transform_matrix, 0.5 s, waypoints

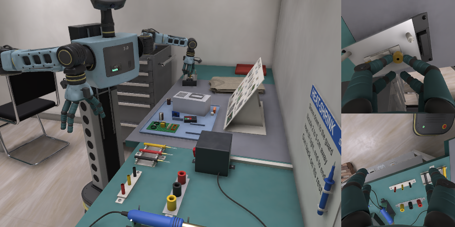R 378 -424 219, 0 0 -100, 0 100 0, 112, tips 19 -66 131, 19 66 131, -19 66 131, -19 -66 131. L 79 665 71, -14 -2 -99, 15 -99 0, 15, tips 19 15 131, 19 -16 131, -19 -12 129, -19 12 129. Base. Camera 1098 -873 602, -55 72 -42, 80 60 -2
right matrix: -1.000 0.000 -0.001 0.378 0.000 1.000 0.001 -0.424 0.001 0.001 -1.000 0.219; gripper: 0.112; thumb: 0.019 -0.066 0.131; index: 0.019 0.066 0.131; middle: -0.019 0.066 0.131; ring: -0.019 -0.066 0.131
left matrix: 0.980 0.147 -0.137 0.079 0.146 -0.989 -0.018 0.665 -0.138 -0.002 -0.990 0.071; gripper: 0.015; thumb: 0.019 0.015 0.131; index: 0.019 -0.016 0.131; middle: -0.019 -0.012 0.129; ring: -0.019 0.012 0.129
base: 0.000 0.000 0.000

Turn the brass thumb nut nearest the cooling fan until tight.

right matrix: -1.000 0.000 -0.003 0.378 0.000 1.000 0.002 -0.424 0.003 0.002 -1.000 0.219
left matrix: 0.591 -0.802 -0.082 0.085 -0.795 -0.597 0.110 0.683 -0.137 0.000 -0.991 0.071; gripper: 0.000; thumb: 0.019 0.002 0.125; index: 0.019 0.003 0.122; middle: -0.019 0.002 0.123; ring: -0.019 -0.002 0.123
